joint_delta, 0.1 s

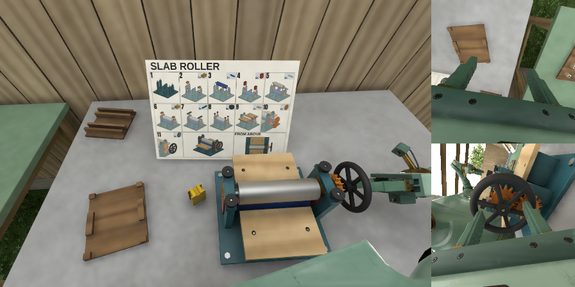R joints -32 49 27 86 -75 121 -92, 250 -403 123, 22 97 -1, 49 -12 -86, 65. L joints 110 81 -81 132 150 -128 82, 339 337 291, 3 -1 -100, 29 96 0, 85. Torso joints 322. Base. Head -16 52. Camera 144 -20 551, 59 -17 -79, -28 -96 0

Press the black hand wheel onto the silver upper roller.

R477540519453502561446500 L500500500500500500499500 B500500500
